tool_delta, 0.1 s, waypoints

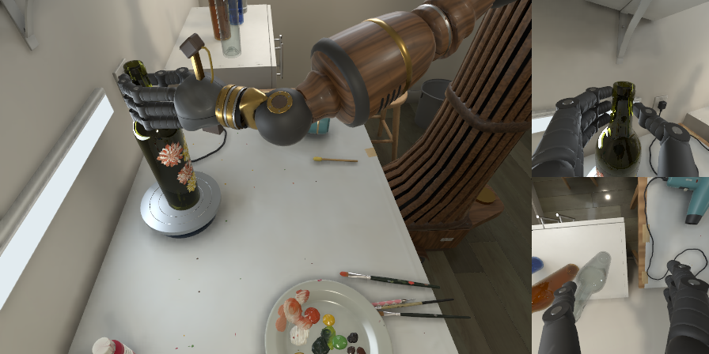R -100 203 1072, 0 100 0, 2 0 -100, 126, tips 0 -75 145, 23 74 147, 0 74 147, -23 74 147. L -199 235 418, -92 0 38, 38 -1 92, 28, tips 0 26 145, 23 -19 146, 0 -20 146, -23 -21 146. Camera 516, -2 73 69, 100 3 0

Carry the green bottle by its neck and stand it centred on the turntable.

R501499499500500500500 L501502500500501499485t500479493i500511496m500511496r500512496
